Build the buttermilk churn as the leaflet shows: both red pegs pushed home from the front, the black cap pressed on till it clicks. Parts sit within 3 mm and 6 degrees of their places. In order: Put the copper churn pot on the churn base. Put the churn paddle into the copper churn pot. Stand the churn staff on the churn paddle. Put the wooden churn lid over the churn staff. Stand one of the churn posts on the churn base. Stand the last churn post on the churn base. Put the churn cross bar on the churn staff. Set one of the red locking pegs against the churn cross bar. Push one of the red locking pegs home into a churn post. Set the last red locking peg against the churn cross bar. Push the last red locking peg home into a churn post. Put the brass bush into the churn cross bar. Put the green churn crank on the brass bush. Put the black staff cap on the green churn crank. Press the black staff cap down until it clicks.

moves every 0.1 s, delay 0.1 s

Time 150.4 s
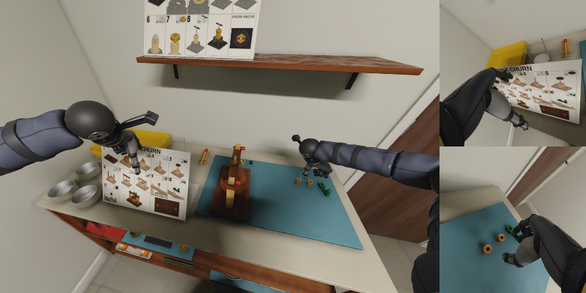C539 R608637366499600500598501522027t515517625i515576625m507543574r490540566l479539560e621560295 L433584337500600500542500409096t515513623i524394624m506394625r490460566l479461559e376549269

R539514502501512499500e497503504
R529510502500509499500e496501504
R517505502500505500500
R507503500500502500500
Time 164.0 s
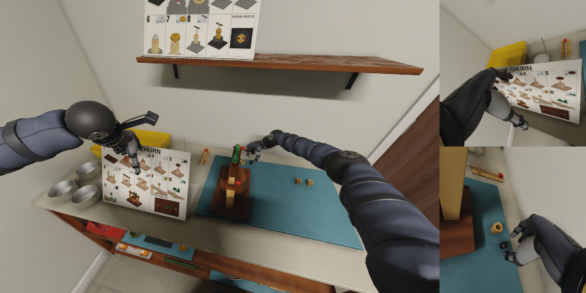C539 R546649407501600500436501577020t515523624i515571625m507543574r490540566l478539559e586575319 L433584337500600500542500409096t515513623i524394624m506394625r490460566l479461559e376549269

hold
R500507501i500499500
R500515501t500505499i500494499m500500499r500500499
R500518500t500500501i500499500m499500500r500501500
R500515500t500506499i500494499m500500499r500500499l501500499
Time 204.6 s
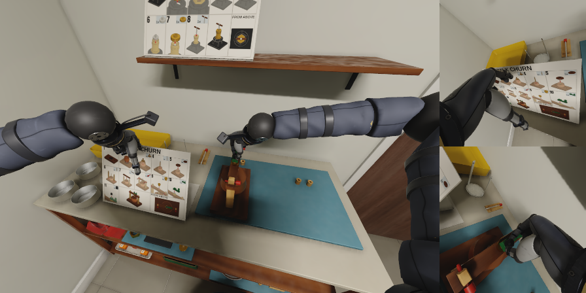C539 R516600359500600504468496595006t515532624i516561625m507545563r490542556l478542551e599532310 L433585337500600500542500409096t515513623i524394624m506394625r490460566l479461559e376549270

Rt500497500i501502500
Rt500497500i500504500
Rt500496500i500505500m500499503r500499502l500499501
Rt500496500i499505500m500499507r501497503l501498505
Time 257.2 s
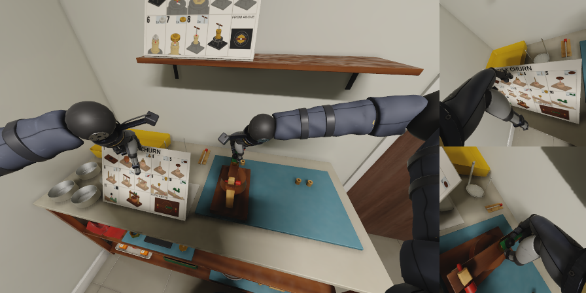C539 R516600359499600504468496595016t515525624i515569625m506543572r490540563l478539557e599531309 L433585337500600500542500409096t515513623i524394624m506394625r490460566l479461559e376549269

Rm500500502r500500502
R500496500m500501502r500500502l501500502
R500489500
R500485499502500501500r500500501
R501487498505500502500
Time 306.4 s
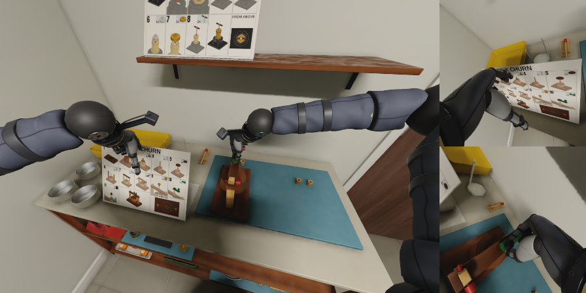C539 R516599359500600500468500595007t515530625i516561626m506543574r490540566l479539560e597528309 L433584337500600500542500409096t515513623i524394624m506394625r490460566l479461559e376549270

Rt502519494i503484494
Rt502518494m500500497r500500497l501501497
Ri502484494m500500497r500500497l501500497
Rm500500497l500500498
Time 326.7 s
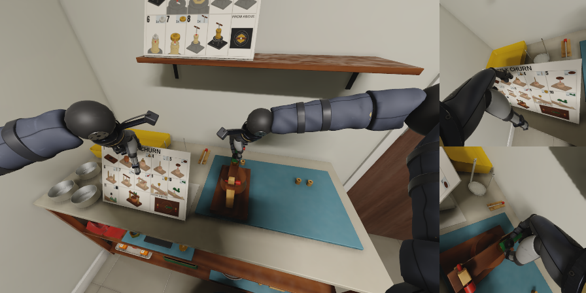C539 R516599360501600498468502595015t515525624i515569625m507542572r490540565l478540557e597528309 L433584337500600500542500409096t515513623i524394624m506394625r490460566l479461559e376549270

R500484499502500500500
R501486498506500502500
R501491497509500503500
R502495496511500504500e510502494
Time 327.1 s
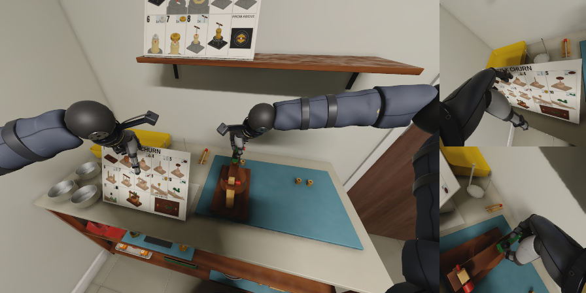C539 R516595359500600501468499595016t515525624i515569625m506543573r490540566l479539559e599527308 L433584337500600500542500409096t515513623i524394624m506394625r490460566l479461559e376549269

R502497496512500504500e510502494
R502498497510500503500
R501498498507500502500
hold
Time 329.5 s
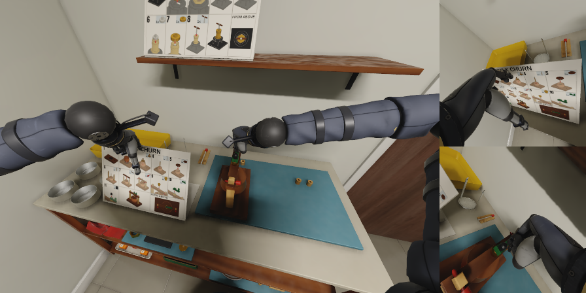C539 R516592358493597521469478592000t522545582i517549625m506543575r490540568l477539561e603529305 L433585337500600500542500409096t515513623i524394624m506394625r490460566l479461559e376549269

R500506500
R499506500
R499507500
R500507500
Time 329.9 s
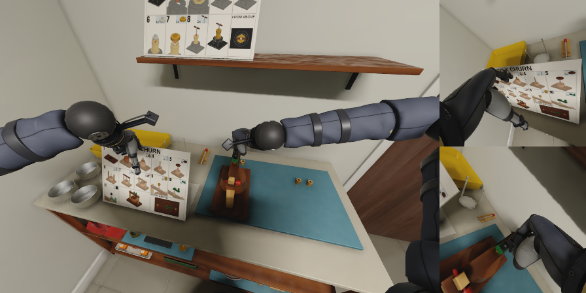C539 R516594358493597521469478592000t522544580i517548625m506543574r490540566l478539560e603530306 L433585337500600500542500409096t515513623i524394624m506394625r490460566l479461559e376549269

R501507500
R501509499
R501513499
R502515499
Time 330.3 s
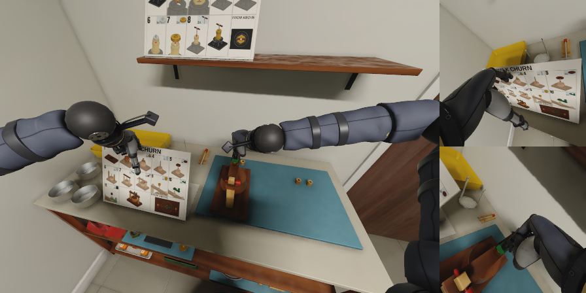C539 R516596359493597523469476592000t522544580i517548625m506543574r490540566l478539560e603532307 L433584337500600500542500409096t515513623i524394624m506394625r490460566l479461559e376549270

R502515500i500499500
hold
Ri500498499
Ri500497499
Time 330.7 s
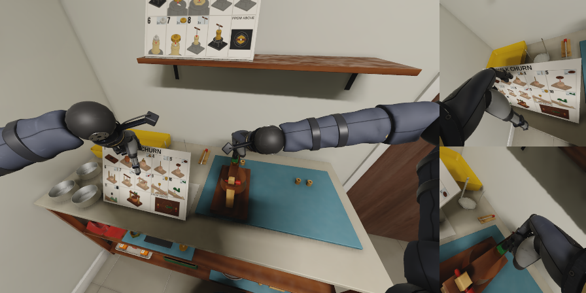C539 R516596359492597524469475592000t522544580i517550625m506543574r490540566l478539560e603532308 L433584337500600500542500409096t515513623i524394624m506394625r490460566l479461559e376549270

R503516500
R503516500i500497499
hold
R502512501
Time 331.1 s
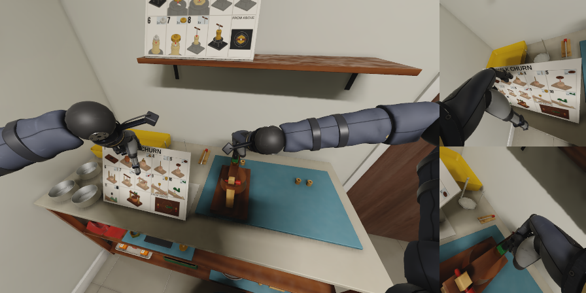C539 R516596359492597524469475592000t522544580i517549625m506543574r490540566l478539560e604533308 L433584337500600500542500409096t515513623i524394624m506394625r490460566l479461559e376549270

R502506501i500496499
R502501501e499495499
R502496500e501492497
R501491499499500500500
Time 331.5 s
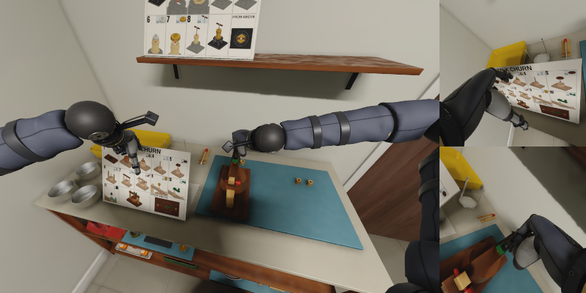C539 R516596358493597522469477592000t521544580i517546624m506543574r490540566l478539560e603531306 L433585337500600500542500409096t515513623i524394624m506394625r490460566l479461559e376549270

R500488499
R500491500i500501500
hold
R500499501
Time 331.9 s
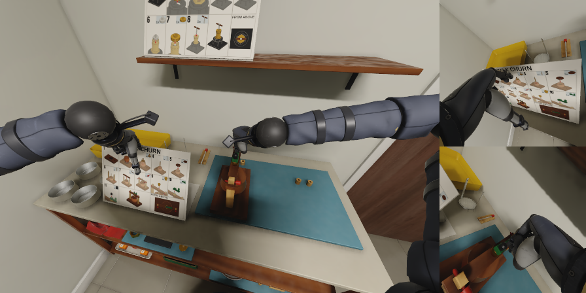C539 R517592358493597521469478592000t521543580i518545623m506543574r490540566l478539560e604529305 L433584337500600500542500409096t515513623i524394624m506394625r490460566l479461559e376549270

Ri499504502
hold
R500494499i500502501
R500486499i500501500
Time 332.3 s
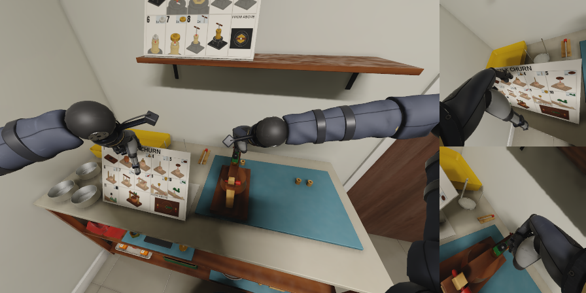C539 R517591358493597521469478592000t521544580i517548624m506543574r490540566l478539560e604529305 L433585337500600500542500409096t515513623i524394624m506394625r490460566l479461559e376549270

R500483500
R500484500
R500489500i500498500
hold
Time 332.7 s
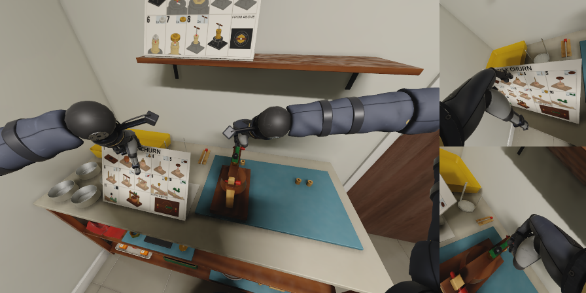C539 R516585358493597521469478592000t521544580i517548624m506543574r490540566l478539560e604527303 L433585337500600500542500409096t515513623i524394624m506394625r490460566l479461559e376549270

hold
Ri500501500
hold
Rt499501504i499507502
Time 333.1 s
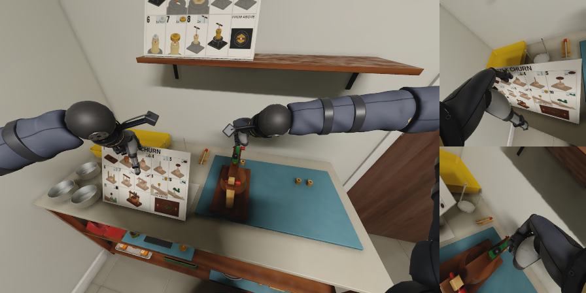C539 R516584358493597521469478592000t521544580i518546624m506543574r490540566l478539560e604526303 L433585337500600500542500409096t515513623i524394624m506394625r490460566l479461559e376549269

Rt498496522i497522505
Rt496476540i497541503
Rt495452537i499547498l501500500
Rt496450520i500536495
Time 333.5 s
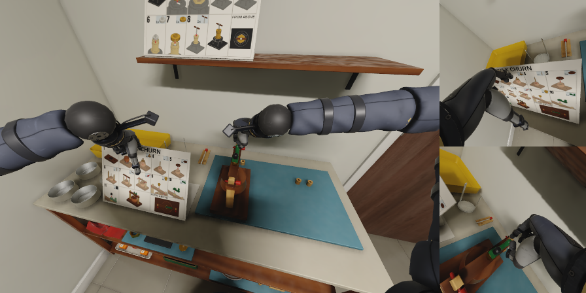C539 R516584358493597521469478592014t518532613i514578629m506543574r490540566l478539560e604526303 L433585337500600500542500409096t515513623i524394624m506394625r490460566l479461559e376549270

Rt499470504
Rt499487498
Rt500494499
Rt499496499
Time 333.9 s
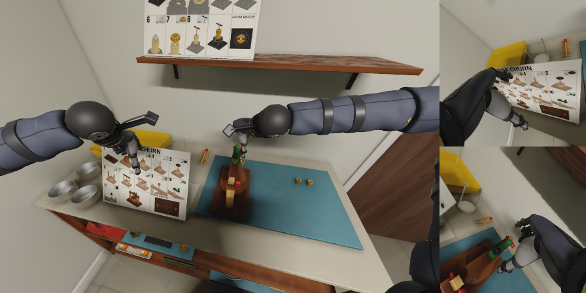C539 R516584358493597521469478592068t516491624i515605624m506543574r490540566l478539560e604526303 L433585337500600500542500409096t515513623i524394624m506394625r490460566l479461559e376549270

Rt500510501i501489502
Ri501483502
Rt500512501i500485501
Rt500511500i500489500
Rt500511500i500489500
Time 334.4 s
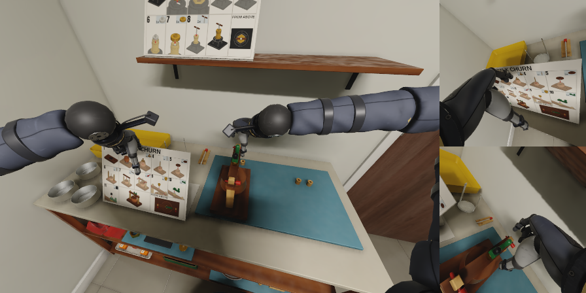C539 R516584358493597521469478592052t515500625i515590626m506543574r490540566l478539560e604526303 L433585337500600500542500409096t515513623i524394624m506394625r490460566l479461559e376549270

Rt500511500i500489500
Rt500510500i500488500
Rt500510500i500489500
Rt500509500i500494500
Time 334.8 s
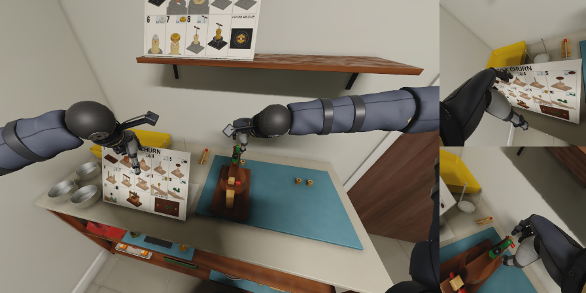C539 R516584358493597521469478592032t515513625i515576626m506543574r490540566l478539560e604526303 L433585337500600500542500409096t515513623i524394624m506394625r490460566l479461559e376549269

Rt500509500i500496500
Rt500505499i500492498m500500499l501500499
Rt500500499i500499500m500501500
Rt500501500
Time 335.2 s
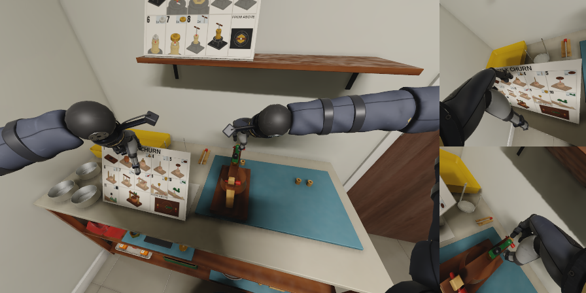C539 R516584358493597521469478592017t515523625i515568625m506543574r490540566l479539560e604526303 L433585337500600500542500409096t515513623i524394624m506394625r490460566l479461559e376549270

Rm500500501
hold
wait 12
R500501500498500499500
R499502501497500499500
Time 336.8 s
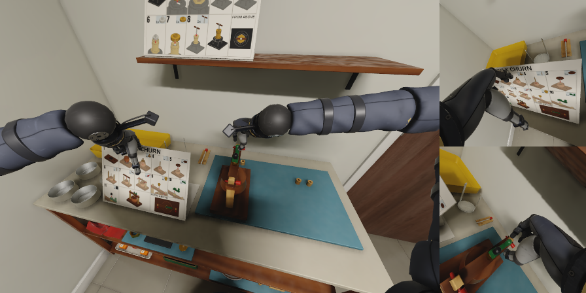C539 R516584358493597521469478592017t516524625i516569626m506543575r490540566l479539559e604526303 L433585337500600500542500409096t515513623i524394624m506394625r490460566l479461559e376549270

R499503501497500499500e495495501
R499503501496500499500
R500502501496500499500
R500502501497500499500
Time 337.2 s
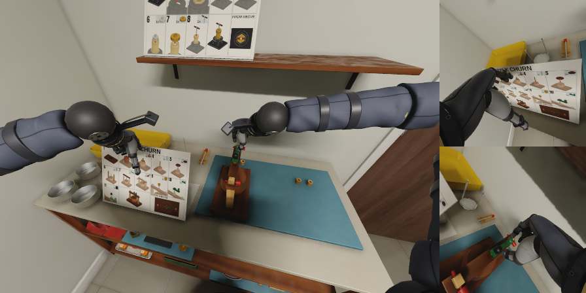C539 R516585358495599516469483593017t516524625i516569626m506543575r490540566l479539559e603524303 L433585337500600500542500409096t515513623i524394624m506394625r490460566l479461559e376549269

R499503501497500499500
R499503501496500499500
R499503501496500499500
R500503501496500498500
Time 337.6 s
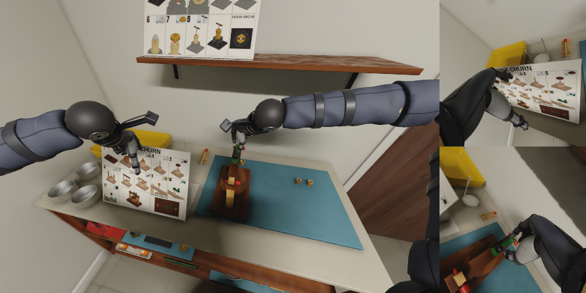C539 R516586359496599511468489594017t516524625i516569626m506543575r490540566l479539559e601524304 L433585337500600500542500409096t515513623i524394624m506394625r490460566l479461559e376549270

R500502501497500498500
R499502501497500499500
R499503501496500499500
R500503502496500499500
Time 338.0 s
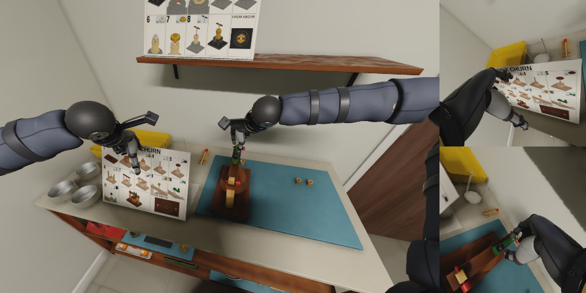C539 R516588359498600505468494595017t516524625i516569626m506543575r490540566l479539559e599524306 L433585337500600500542500409096t515513623i524394624m506394625r490460566l479461559e376549270

R500503501497500499500
R500505501498500499500
R500509500
R500513500499500500500
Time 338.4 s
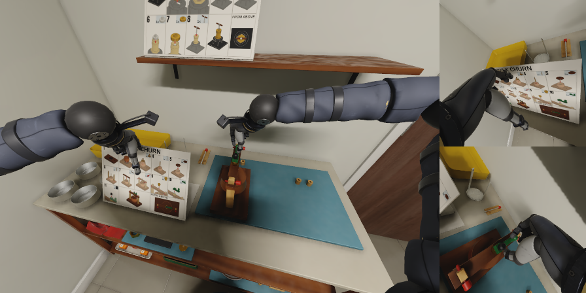C539 R516589360500600501468499595017t516524625i516569626m506543575r490540566l479539559e598524307 L433585337500600500542500409096t515513623i524394624m506394625r490460566l479461559e376549270

R500515500
R500514500
R500514499e498503503
R500512500
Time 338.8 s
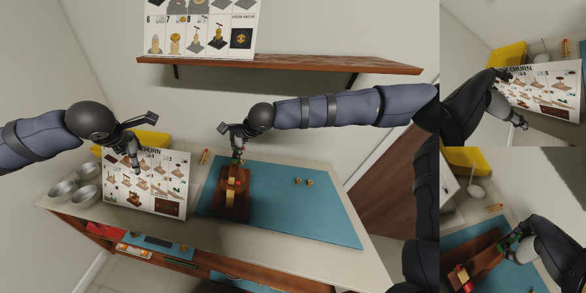C539 R516595359500600500468500595017t516524625i516569626m506543575r490540566l479539559e597527308 L433585337500600500542500409096t515513623i524394624m506394625r490460566l479461559e376549269

R500507500
hold
hold
Rt499502500i499497500
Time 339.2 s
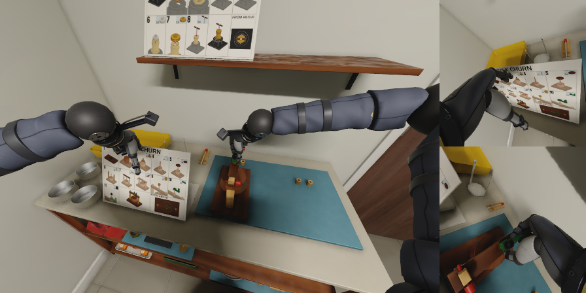C539 R516599359500600500468500595017t516524625i516569626m506543575r490540566l479539559e597528309 L433585337500600500542500409096t515513623i524394624m506394625r490460566l479461559e376549269

Rt500506500i500494500
Rt500506500i500494500
Rt500505500i500493500
Rt499505500i500494500
Rt499501499i500497499
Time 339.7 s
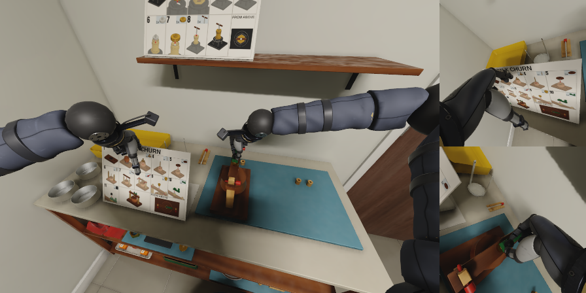C539 R516599359500600500468500595009t515530625i515564626m506543575r490540566l479539559e597528309 L433585337500600500542500409096t515513623i524394624m506394625r490460566l479461559e376549270

Rt501507497i502492497m500500499r500500499
Rt502514495i502486495m500500497r500500497l500500498
Rt503519494i503484494l500500497
Rt502517495m500500497r500500497
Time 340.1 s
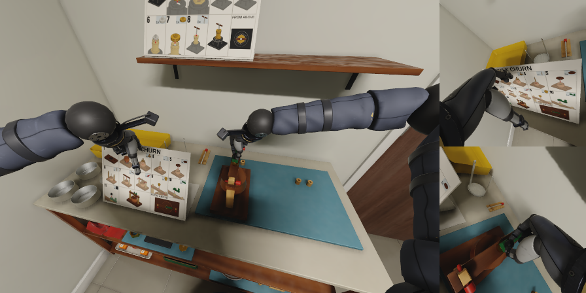C539 R516599359500600500468500595006t515531624i516560625m506544573r490540565l479539559e597528309 L433585337500600500542500409096t515513623i524394624m506394625r490460566l479461559e376549270

Rm500500497r500500497l501501497
Ri502484494m500500497
R500499500m500500497r500500497l501501498
Rm500500497r500500497l500500498
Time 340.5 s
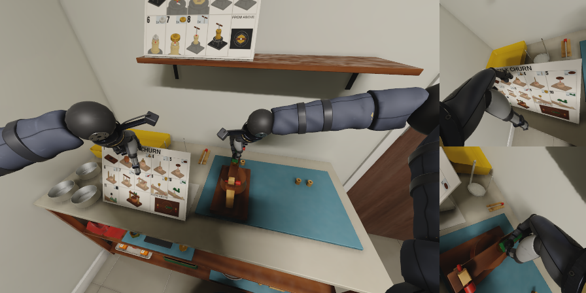C539 R516599359500600500468500595005t515532624i517560625m506544570r490540561l479540555e597528309 L433585337500600500542500409096t515513623i524394624m506394625r490460566l479461559e376549270

hold
Rm500500497r499501498l500500498
hold
Rm500500497r499501498l500501499
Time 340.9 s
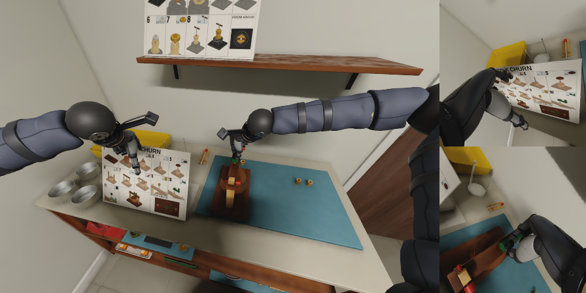C539 R516599360500600500468500595005t515532624i516560625m506544566r490540558l479540553e597528309 L433585337500600500542500409096t515513623i524394624m506394625r490460566l479461559e376549270

hold
R500500499501500500500
R500501499m500501499r500502499l500501499
R500501500502500500500
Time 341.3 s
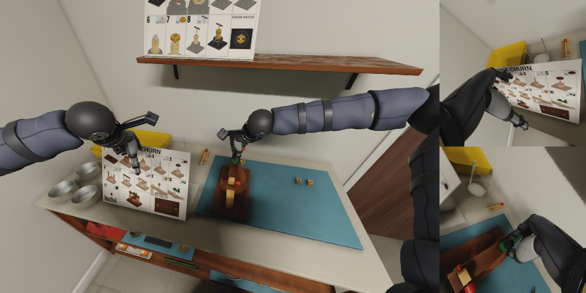C539 R516599359500600500468500595005t515532624i516560625m506544564r490541557l478541552e597528309 L433585337500600500542500409096t515513623i524394624m506394625r490460566l479461559e376549269

R500501500
R500501499501500500500
R500501499501500499500
R500502499501500499500
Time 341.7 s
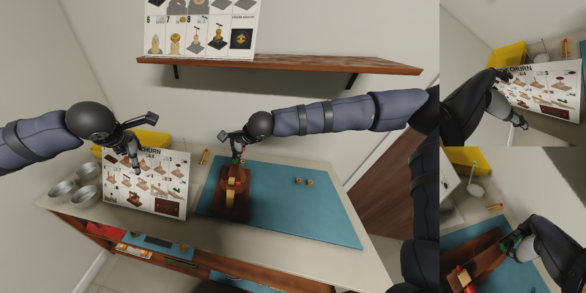C539 R516599359500600503468497595006t515532624i516560625m507545563r490543556l478542551e597528309 L433585337500600500542500409096t515513623i524394624m506394625r490460566l479461559e376549269

R500501499501500500500
hold
hold
hold
hold
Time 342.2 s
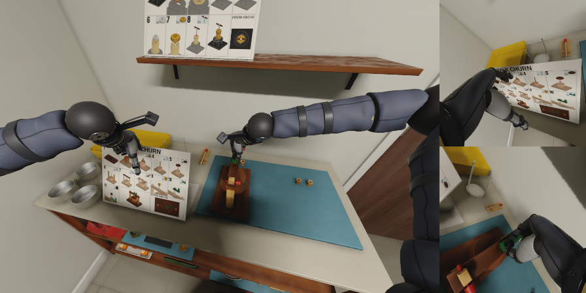C539 R516600359500600504468497595006t516531624i516560625m507545563r490543556l478542551e597528309 L433585337500600500542500409096t515513623i524394624m506394625r490460566l479461559e376549270

Rt502511497i502490497
Rt500503499i500498499
Rt500499500i500501500
Rt500497500i500502500
Rt500496500i500503500
Rt500495500i500506500m500500501r500500501l500500501
Rt500497500i499505500m500498504r500498504l500498504
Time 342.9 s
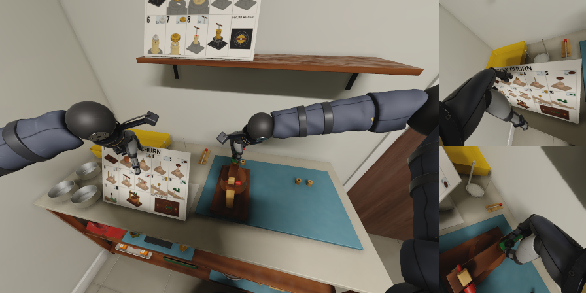C539 R516600359500600504468497595010t515529624i516563625m506545563r490543556l478542551e597528309 L433585337500600500542500409096t515513623i524394624m506394625r490460566l479461559e376549270

Rt500498500m500499508r500499503l500499503
Ri500502500m500499507r500498506l501498505
Ri500501500m500498504l500500503
Rm500500502r500500504l500500503
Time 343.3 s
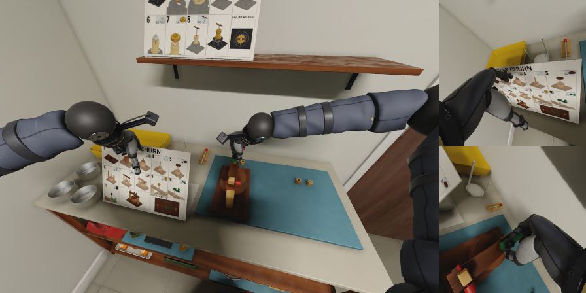C539 R516600359500600504468497595015t515525624i515569625m507543571r490541561l478540556e597528309 L433585337500600500542500409096t515513623i524394624m506394625r490460566l479461559e376549270

Rm500500502r500500502l500500502
R500497500r500500502
R500491500m500501502r500500502l501500501
R500485500501500500500l501500501
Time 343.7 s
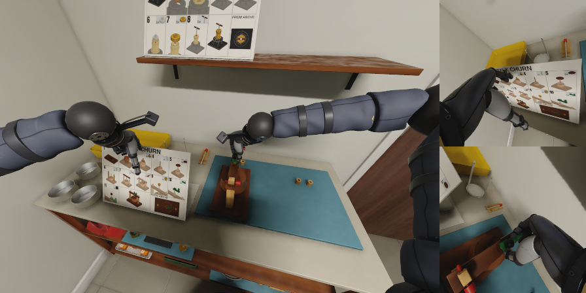C539 R516599359500600504468497595015t515525624i515569625m507543572r490540564l478540558e597528309 L433585337500600500542500409096t515513623i524394624m506394625r490460566l479461559e376549269

R501486499504500501500r500500501
R502490497506500503500l500499501
R502494496509500504500
R502496497510500504500e509503494
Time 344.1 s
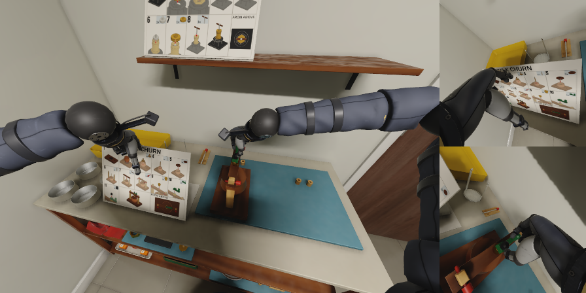C539 R516594359498599511468489594016t515525624i515569625m507543574r490540566l478539559e600527307 L433585337500600500542500409096t515513623i524394624m506394625r490460566l479461559e376549270

R502497498508500503500
R501498498505500503500
hold
R500500500501500500500
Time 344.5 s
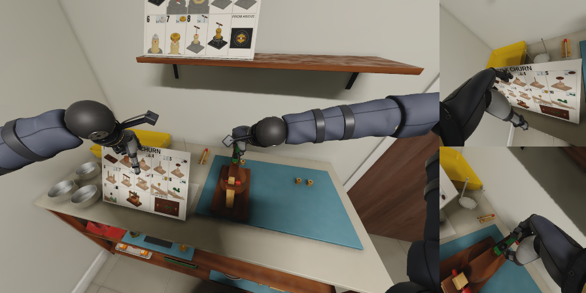C539 R517592358493598521469478593016t515525624i515569625m507543574r490540566l478539560e603528305 L433584337500600500542500409096t515513623i524394624m506394625r490460566l479461559e376549270

hold
hold
R500500499t501500501i500501500
Rt520509500i500512501m499499509r500500502
Rt543528490i501539495m497517538r499502524l501498507
